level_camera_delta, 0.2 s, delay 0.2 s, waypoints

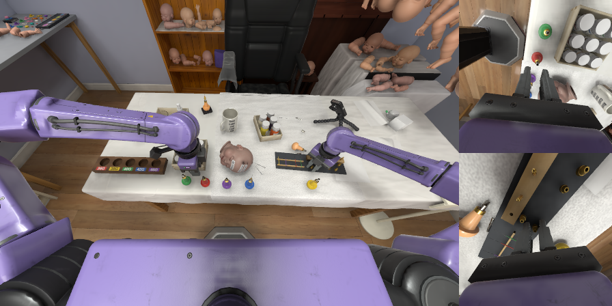R 381 630 318, 0 100 0, 64 0 -77, 18. L -116 485 236, 0 100 0, 0 0 100, 22. Base. Head 0 58. Camera 649, 0 85 53, 100 0 0

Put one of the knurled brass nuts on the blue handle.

R500499501500500500482 L500499500500500500500 B500500500 E500499
